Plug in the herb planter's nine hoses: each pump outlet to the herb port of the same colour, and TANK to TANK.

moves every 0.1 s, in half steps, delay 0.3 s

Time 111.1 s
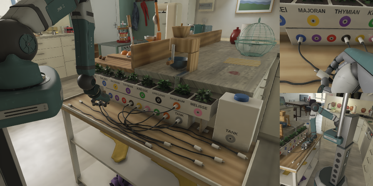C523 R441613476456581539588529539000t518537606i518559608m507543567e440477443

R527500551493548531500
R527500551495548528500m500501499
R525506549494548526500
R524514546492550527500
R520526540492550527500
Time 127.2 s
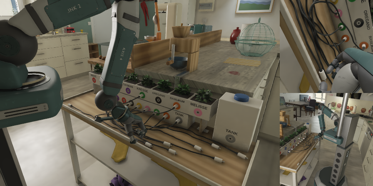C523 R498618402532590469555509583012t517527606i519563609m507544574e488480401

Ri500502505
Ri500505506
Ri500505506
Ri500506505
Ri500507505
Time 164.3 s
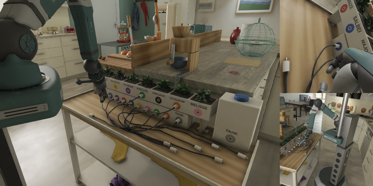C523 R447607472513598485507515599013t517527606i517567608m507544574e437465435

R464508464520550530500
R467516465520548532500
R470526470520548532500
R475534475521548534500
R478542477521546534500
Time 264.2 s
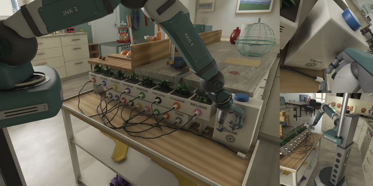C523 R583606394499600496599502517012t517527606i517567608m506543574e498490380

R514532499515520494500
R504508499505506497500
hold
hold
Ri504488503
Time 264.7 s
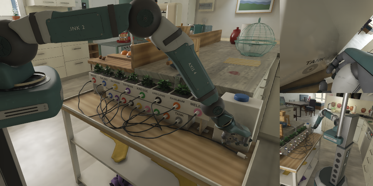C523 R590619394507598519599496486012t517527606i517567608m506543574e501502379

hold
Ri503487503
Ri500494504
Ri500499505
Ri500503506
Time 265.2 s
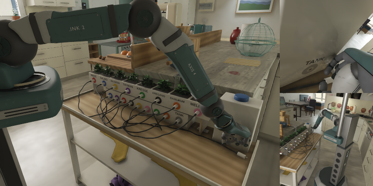C523 R590619394507598519599495486008t517527606i521559611m506543574e501502379

Ri500505506
Ri500506505
Ri500507505
Ri500508505
hold
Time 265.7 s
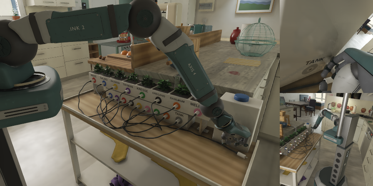C523 R590619394507598519599495486008t517527606i521558619m506543574e501502379

Ri500504502
R500502500
R500514500
R500524502
R499526502
R498520499
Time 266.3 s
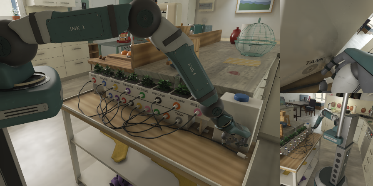C523 R590619394507598519599495486013t517527606i521567625m506543574e501503379

R491512490500502500500
R485504481
R480500476500504500500
R479500474500504500500i500499500
R479500474500504500500
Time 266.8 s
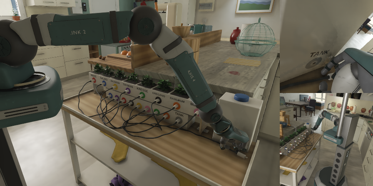C523 R589624393507598519599495486013t517527606i521568625m506543574e501505378

R482498478
R491484488
R500470498
R503476503i500501500
hold
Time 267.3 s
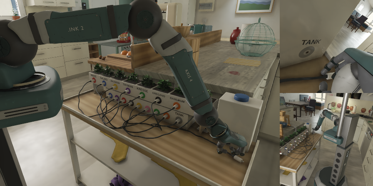C523 R584624388508598518598495483012t517527606i521567625m506543574e501501376

hold
hold
R505494497484482500500i497510497
R511492493468462498500i495511483
R513492493460454496500i495509483
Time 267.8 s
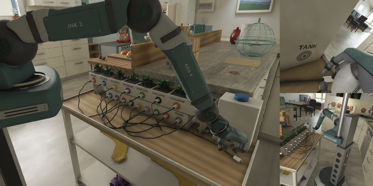C523 R584620388508598518598495483013t517527606i521568625m506543574e500499376

R511494495460452496500i498502487
R511492495460452496500i500494496
R511492493460452498500i501491499
R511492493460454498500i500495500
R511494493460454496500t500499501i500498500
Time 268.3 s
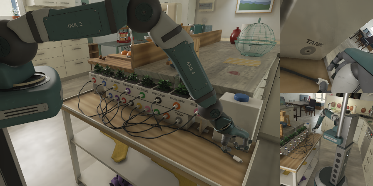C523 R587619386508600495599493515017t517527606i516577609m506543574e500499376

R508496492460452496500t500504499i501495498m500500499
R508496492462456497500t500500501i500497500m500501500
R505496495477472498500t500504498i501493498m500500499
Rt500498500i500500501m500500501
hold
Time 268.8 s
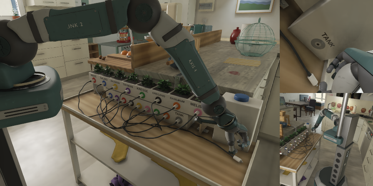C523 R590617383520592465583503556013t517527606i517568608m506543574e500499377

R500500498500500500500
hold
R500502500i500501500
R497520505503502497500
R494540510506504492500
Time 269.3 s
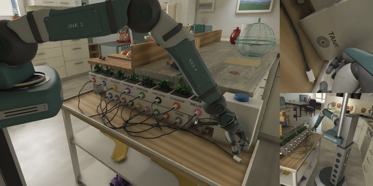C523 R590616382526587458575509565012t517527606i518566608m506543575e500499377

R492544508
R495536505503502497500
R499528502
R500524502
R500514500
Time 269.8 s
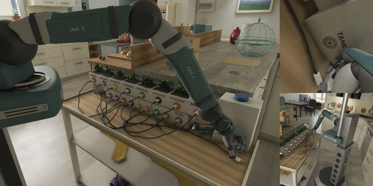C523 R590622383528587460577505564013t517527606i518567608m506543575e501504378

hold
hold
R500500500
Rt500504500i500495500
hold
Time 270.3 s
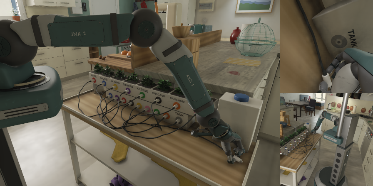C523 R589627383528588460577504563013t517527606i518567608m506543575e502508378

Rt500504500i500495500
Rt500503500i500495500
Ri500495500
Rt500502500i500495500
Rt501503498i501495497m500500499
Rt502515491i503486490m500500497
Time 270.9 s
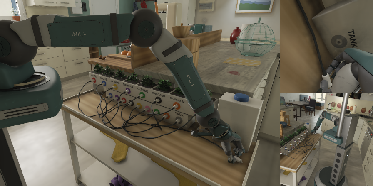C523 R589627383528588460577504563006t517531606i518561608m506543575e502508378

Rt504525483i506478482
Rt504526482i505477482m500500497
Rt503524486i504478485m500500497
Rt503519490i504481489m500500497
R500496500t502515493i503484491m500500497
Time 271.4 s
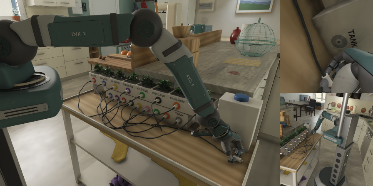C523 R589627383528588460577504563002t518534605i520558607m507543572e502508378

R498474499498498500500t502512494i503486493m500500497
R495454497494494501500m500500497
R494458501480478503500t501514492i503485491m500500497
R491478506468462506500t501513493i503486492m500500497
R490492509463454509500m500500497
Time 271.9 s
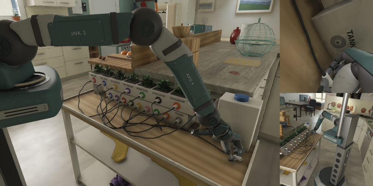C523 R589625383528587460577505564001t518535606i518558608m507544568e501506378

R490494509461452510500m500501498
R490494509463452509500
R489494507463450509500
R489494507465450509500
R490494509465448509500
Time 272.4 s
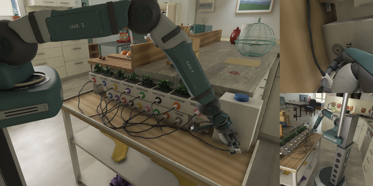C523 R587619384538577449553528580001t518534606i518558608m507544564e500500380

R490496511467448508500
R493500514469448508500
R496502516469446508500
R500504518471446509500
R501508520471446509500
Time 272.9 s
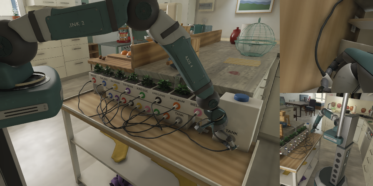C523 R585617387557564448511557582002t518534606i518558608m507544563e499498383

R504508524473444509500
R504508524473444509500
R503508522477448508500
R503504514486466503500
hold
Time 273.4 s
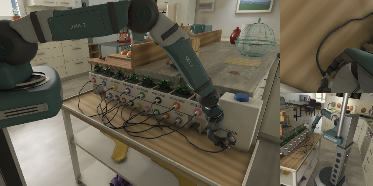C523 R586618393576557468466576555002t518534606i518558608m507544563e499501386

hold
R500500500500500500500
hold
R500500500499498502500
R505502503496492507500
R510506506491484515500
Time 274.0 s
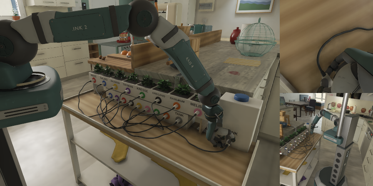C523 R587619396580557479454579540002t518534606i518558608m507544563e500502387

R508506506
R505502503497496505500
hold
R500498500
hold
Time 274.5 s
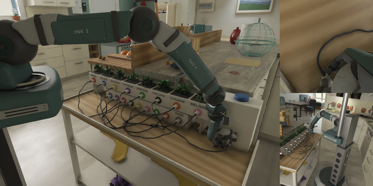C523 R588620397577562482446577533002t518534606i518558608m507544563e500506387

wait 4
R505500505
R509500510
R512500514500500502500
R512498514
R509498510t501514492i503485491
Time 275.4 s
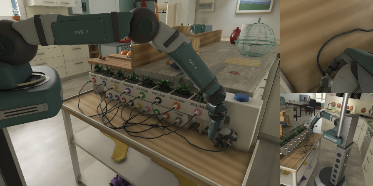C523 R589620398577562482446577533002t518534606i518558608m507544563e500507387

Rt501517490i504482488
Rt501520488i504480486
Rt502523486i505478484
Rt502526482i506475480
R506494507499492502500t502527481i506474479
